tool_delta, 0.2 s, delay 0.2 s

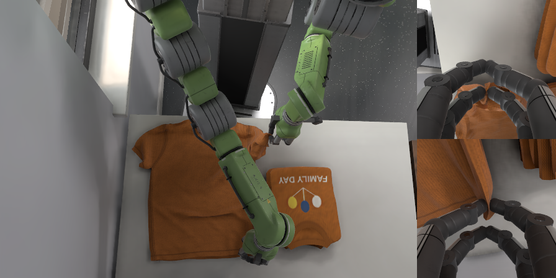R 130 1155 -54, -10 96 -27, 94 0 -34, 0, tips 18 -5 147, 18 10 148, -18 4 147, -18 -5 147. L 211 1108 297, -10 99 -7, 0 -7 -100, 0, tips 18 4 147, 18 -6 148, -18 -8 148, -18 9 148. Base. Camera 1203, 0 97 25, 100 0 0

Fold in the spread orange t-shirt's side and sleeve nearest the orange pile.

R489487489499500495500t500526485i500464477m500465476r500535477 L469504485494491501500t500476485i500536476m500539474r500461475 B500500500
